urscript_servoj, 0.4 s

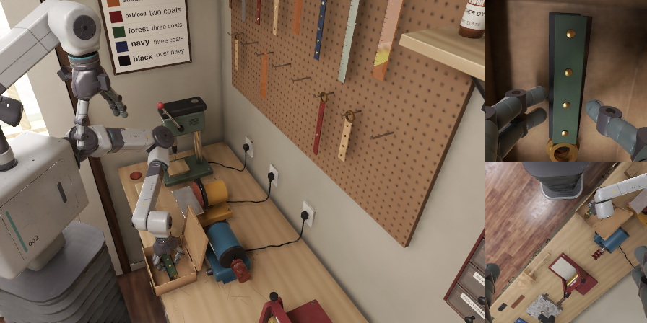R joints 160 1 -102 59 157 -115 -23, 338 38 775, 0 0 -100, 0 100 0, 126, tips 0 -75 146, 12 74 147, -12 74 147. L joints 43 62 -88 132 45 -78 -59, 322 224 32, 2 2 -100, 71 71 2, 37, tips 0 28 146, 12 -27 147, -12 -27 146. Torso joints 419. Camera 891 -556 1232, -26 76 -60, 94 33 1
servoj([2.7843, 0.0197, -1.7718, 1.0384, 2.7405, -2.0131, -0.3959]) # right
rq_move(0) # right
set_thumb([0.000, -0.075, 0.146]) # right
set_index([0.012, 0.074, 0.147]) # right
set_middle([-0.012, 0.074, 0.147]) # right
servoj([0.7511, 1.0794, -1.5325, 2.3102, 0.7817, -1.3575, -1.0374]) # left
rq_move(180) # left
set_thumb([0.000, 0.028, 0.146]) # left
set_index([0.012, -0.027, 0.147]) # left
set_middle([-0.012, -0.027, 0.146]) # left
set_torso([0.419])

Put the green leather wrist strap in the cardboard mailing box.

servoj([0.8343, 1.0743, -1.4576, 2.3246, 1.0258, -1.4622, -1.0995]) # left
rq_move(175) # left
set_thumb([0.000, 0.029, 0.146]) # left
set_index([0.012, -0.028, 0.147]) # left
set_middle([-0.012, -0.027, 0.147]) # left
